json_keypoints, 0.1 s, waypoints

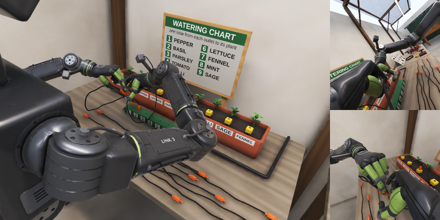R 458 91 204, -54 39 -75, 59 81 -1, 33, tips 15 12 111, 16 76 107, 7 43 69, -10 41 61, -22 41 54. L 450 91 228, 23 -64 -73, -31 67 -68, 1, tips 15 -35 124, 16 -57 125, 7 -45 62, -10 -43 56, -22 -41 51. Base. Camera -97 -470 664, 70 45 -56, 58 -81 8
{"right": {"points": [522.2, 45.3, 293.7, 442.1, 70.2, 204.0, 473.1, 112.7, 203.5], "thumb": [14.9, 12.2, 110.7], "index": [16.4, 76.2, 106.9], "middle": [6.7, 43.5, 68.8], "ring": [-9.8, 41.0, 60.6], "little": [-21.8, 40.5, 54.0]}, "left": {"points": [422.4, 167.9, 315.9, 447.3, 98.1, 220.9, 453.7, 84.1, 235.1], "thumb": [14.8, -35.0, 123.9], "index": [15.8, -57.2, 125.4], "middle": [6.7, -44.9, 62.5], "ring": [-9.9, -43.2, 55.6], "little": [-21.8, -41.5, 50.9]}, "base": [0.0, 0.0, 0.000]}

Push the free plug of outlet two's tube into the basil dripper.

{"right": {"points": [522.6, 46.0, 293.6, 444.2, 73.3, 203.8, 471.8, 111.1, 203.4], "thumb": [16.1, 17.8, 106.1], "index": [16.3, 75.8, 107.0], "middle": [5.7, 43.7, 73.8], "ring": [-9.8, 40.6, 63.6], "little": [-20.4, 38.9, 58.8]}, "left": {"points": [422.8, 168.4, 315.2, 447.4, 97.8, 220.9, 453.6, 84.5, 234.5], "thumb": [17.0, -54.4, 116.7], "index": [18.8, -39.2, 118.1], "middle": [6.7, -45.0, 62.4], "ring": [-10.1, -43.6, 55.3], "little": [-21.1, -40.7, 52.7]}, "base": [-0.2, -0.1, 0.000]}
